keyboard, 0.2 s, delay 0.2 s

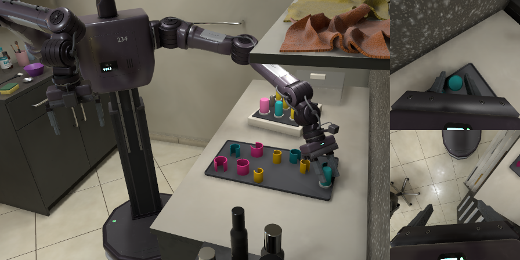R -363 452 874, 0 100 0, 97 0 25, 110. L 367 734 930, 26 83 -50, -89 0 -45, 45. Base. Camera 780, -4 49 87, 100 9 0

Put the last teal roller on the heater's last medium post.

L> a1 f1 k1 x18
